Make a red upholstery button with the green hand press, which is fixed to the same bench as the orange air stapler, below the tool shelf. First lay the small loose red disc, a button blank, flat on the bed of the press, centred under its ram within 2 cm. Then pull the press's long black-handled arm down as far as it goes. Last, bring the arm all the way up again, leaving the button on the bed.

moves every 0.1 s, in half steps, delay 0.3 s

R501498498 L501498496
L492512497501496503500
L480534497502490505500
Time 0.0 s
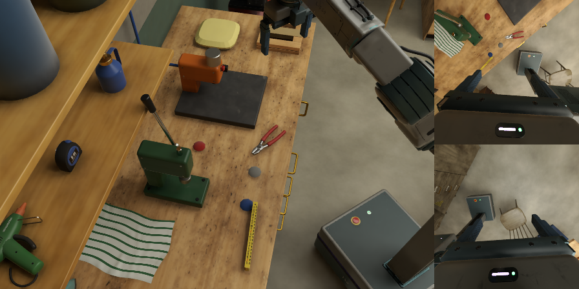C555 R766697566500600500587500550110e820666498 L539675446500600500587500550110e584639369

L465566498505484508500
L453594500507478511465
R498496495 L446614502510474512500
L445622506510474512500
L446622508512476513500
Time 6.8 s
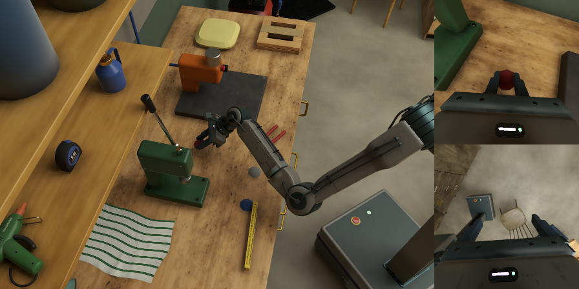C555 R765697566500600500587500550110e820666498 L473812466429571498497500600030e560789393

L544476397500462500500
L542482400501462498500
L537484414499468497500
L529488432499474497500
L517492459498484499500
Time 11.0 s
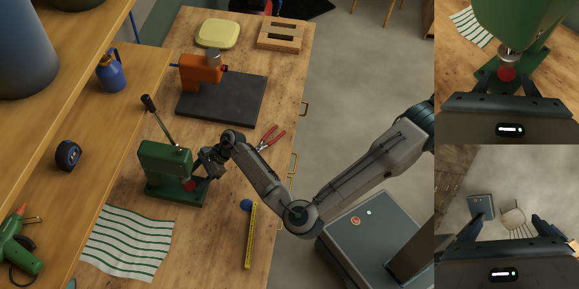C555 R765697566500600500587500550110e820666498 L470810425433568469458500591065e553764364

L527378514482506532500
L509376505478506537500
L500374500478506539500
L496374499475508540500
L494372500477508541500
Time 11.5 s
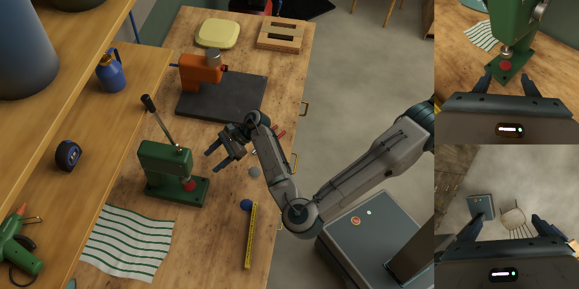C555 R765697566500600500587500550110e820666498 L485790433425557467462502592065e551759363

L490372503478508539500
L483368507478506539500
L471368511478506537500
L456370516479506535500
L441378521483506530500
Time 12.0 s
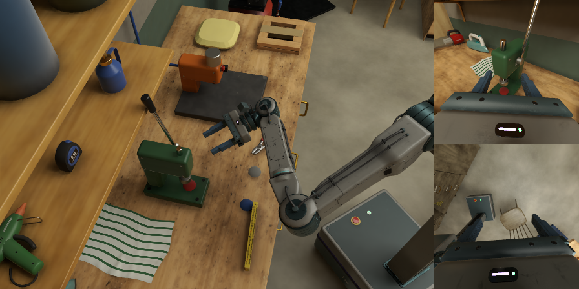C555 R765697566500600500587500550110e820666498 L485766433411530465466506594065e548753363

L429388526484504526500
L417396530488504521500
L409404529489504517500
L400418517491504514500
L394434504492504512500
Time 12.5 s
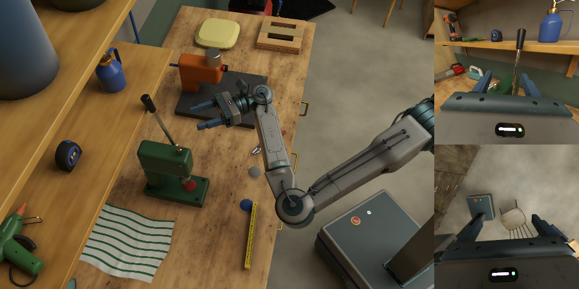C555 R765697566500600500587500550110e820666498 L474736438405499468468512594065e546755370

L396454488
L404470476499502504500
L426482475
L447490481
L470496489
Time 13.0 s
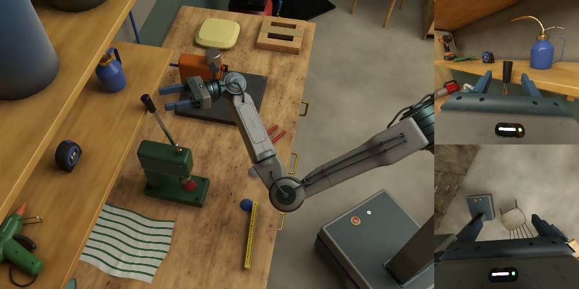C555 R765697567500600500587500550110e820666498 L452719442405488470468515594065e543762385

hold
L497498497
hold
hold
L501498498500500500460
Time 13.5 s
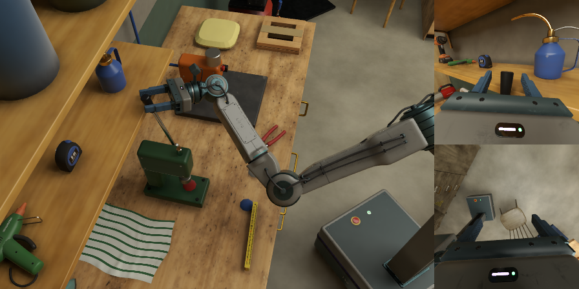C555 R765697566500600500587500550110e820666498 L440717438405487470468515594065e542760388

L501498498500500500460
L501498498500500500460
hold
hold
L503496497500500500460
L503496499500500500473
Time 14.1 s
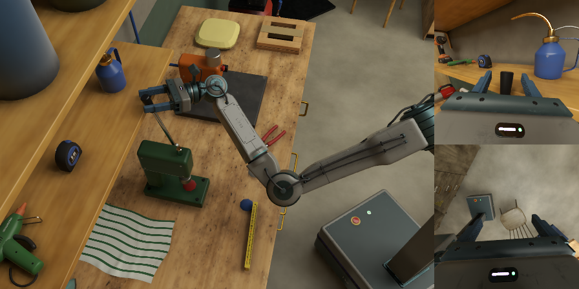C555 R765697566500600500587500550110e820666498 L440717438405487470468515594059e542760388

hold
hold
hold
hold
hold
hold
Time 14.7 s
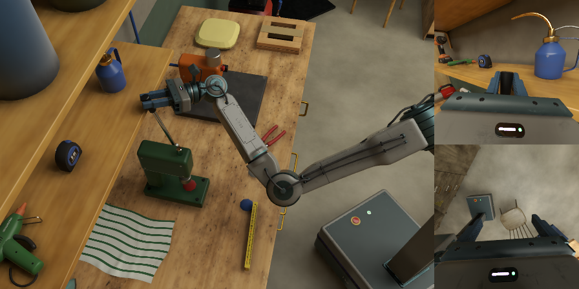C555 R765697566500600500587500550110e820666498 L440717438405487470468515594027e542760388

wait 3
L518490496503500510500
L537486492504500518500
L559482485509500529500
L573480481509500535500
L582484479509500539500
L589488477510500542500
L591494477510500544500
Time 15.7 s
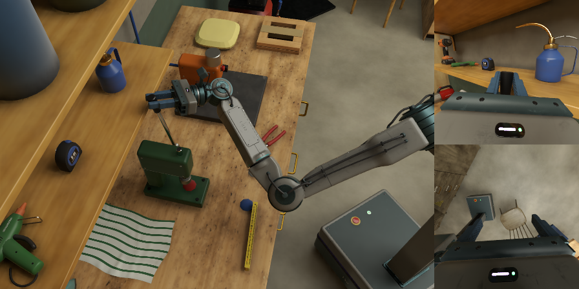C555 R765697566500600500587500550110e820666498 L446715436408477469467508594027e543759383

L591500477510500544500
L591506477510500544500
L591512477510500544500
L589518477510500544500
L589524477510500544500
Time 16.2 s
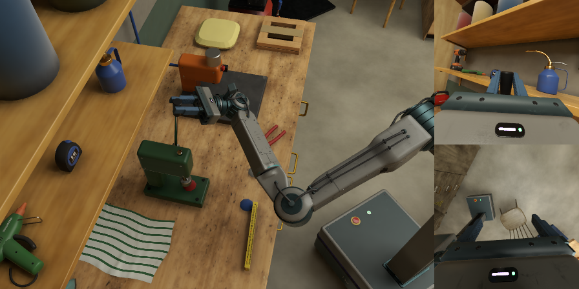C555 R765697566500600500587500550110e820666498 L463715432418454466467490594027e545752369

L587530478512500545500
L582536479512500545500
L573536480509500539500
L561532484509500533500
L547526487506500524500
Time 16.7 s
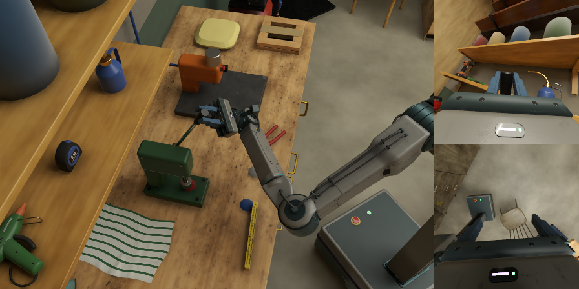C555 R765697566500600500587500550110e820666498 L483721426439431461475470592027e549754363

L535518491505500517500
L522508493503500510500
hold
hold
hold
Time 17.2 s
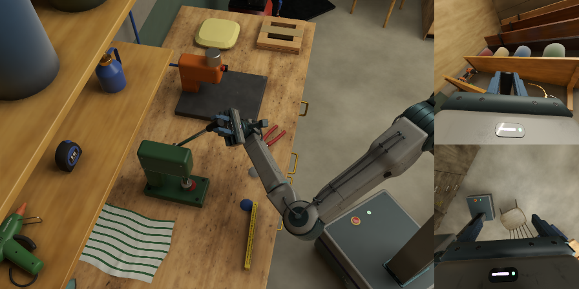C555 R765697566500600500587500550110e820666498 L492727424454422457482461590027e553765364

L505494498499500496500
L489484500498500487500
L468468507494498475500
L447456513492498463500
L434452517490498458500
